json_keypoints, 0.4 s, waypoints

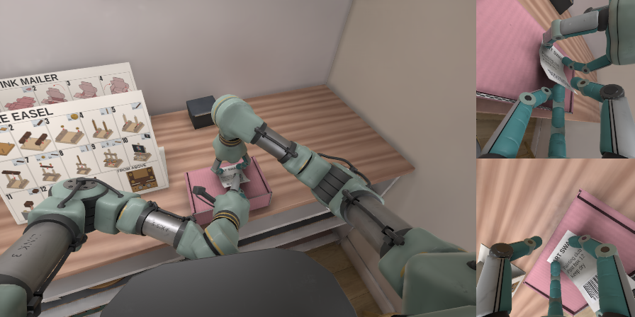R 546 -43 875, 25 4 -97, -95 -16 -26, 49, tips 0 -33 146, 28 16 147, -28 16 147. L 441 -60 876, 82 -28 -50, 47 -16 87, 19, tips 0 35 146, -1 -2 143, 9 11 136. Base. Head -8 49. Camera 99 -11 1406, 65 -9 -75, -14 -99 0
{"right": {"points": [516.1, -48.2, 990.6, 579.6, -37.5, 883.6, 513.4, -48.5, 865.7], "thumb": [0.0, -33.1, 146.5], "index": [28.2, 16.0, 146.7], "middle": [-28.4, 16.0, 146.7]}, "left": {"points": [343.0, -25.4, 935.9, 450.5, -62.5, 893.1, 432.3, -56.5, 859.5], "thumb": [0.0, 35.5, 146.4], "index": [-1.0, -2.1, 143.1], "middle": [9.2, 10.9, 136.0]}, "base": [0.0, 0.0, 0.000], "head": [-0.139, 0.849]}

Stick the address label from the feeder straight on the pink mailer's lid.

{"right": {"points": [515.0, -48.5, 975.8, 581.5, -36.9, 869.6, 509.4, -48.7, 850.1], "index": [28.2, 22.0, 148.7], "middle": [-31.5, 22.0, 148.7]}, "left": {"points": [324.2, -26.8, 935.9, 432.3, -64.1, 894.0, 412.7, -57.6, 858.2], "thumb": [0.0, 35.6, 146.3], "index": [-6.9, 4.0, 138.1], "middle": [10.5, 5.9, 137.1]}}
